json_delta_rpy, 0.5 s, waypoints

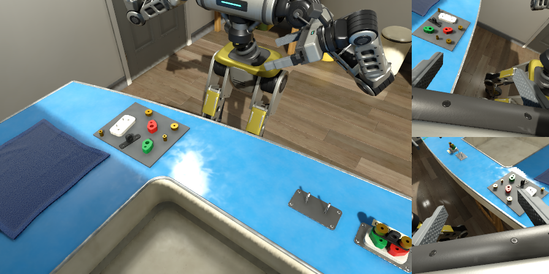R 250 -246 323, 46 77 -44, 86 -50 2, 110. L 295 243 273, 14 -86 -49, -98 -19 5, 110. Base. Camera 983 492 688, -57 -40 -72, -55 83 -3

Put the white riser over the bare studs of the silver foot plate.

{"base": {"forward": 23.4, "left": -0.6, "turn_left": -3.4}}
